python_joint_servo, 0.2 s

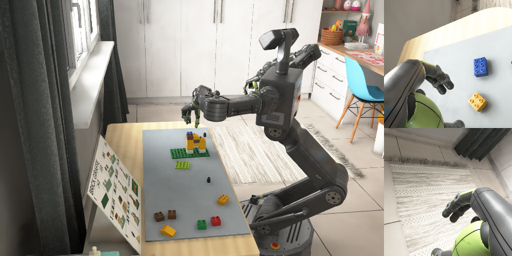R joints 52 119 -78 114 88 -27 17, 300 -557 90, 0 2 -100, 97 -24 0, 50, tips 15 14 124, 24 79 125, 6 79 126, -10 40 66, -21 39 60. L joints 106 66 -107 130 70 -55 42, 415 185 140, -1 1 -100, -87 50 1, 49, tips 16 -15 124, 24 -79 125, 7 -79 125, -10 -40 64, -22 -39 59. Torso joints 306. Base. Camera -280 1856 911, 35 -84 -40, -92 -39 1
right.servo_j([0.902, 2.075, -1.356, 1.987, 1.537, -0.469, 0.298])
right.gripper.move(0.050)
right.move_thumb(0.015, 0.014, 0.124)
right.move_index(0.024, 0.079, 0.125)
right.move_middle(0.006, 0.079, 0.126)
right.move_ring(-0.010, 0.040, 0.066)
right.move_little(-0.021, 0.039, 0.060)
left.servo_j([1.849, 1.148, -1.862, 2.271, 1.221, -0.960, 0.731])
left.gripper.move(0.049)
left.move_thumb(0.016, -0.015, 0.124)
left.move_index(0.024, -0.079, 0.125)
left.move_middle(0.007, -0.079, 0.125)
left.move_ring(-0.010, -0.040, 0.064)
left.move_little(-0.022, -0.039, 0.059)
torso.move(0.306)
base.move(0.000, 0.000, 0.000)

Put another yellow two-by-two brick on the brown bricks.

right.servo_j([0.902, 2.075, -1.356, 1.987, 1.538, -0.468, 0.296])
right.gripper.move(0.049)
right.move_thumb(0.015, 0.015, 0.124)
left.servo_j([1.738, 1.054, -1.882, 2.274, 0.972, -1.013, 1.052])
left.move_ring(-0.010, -0.040, 0.066)
left.move_little(-0.021, -0.039, 0.059)
base.move(0.000, 0.000, -0.001)
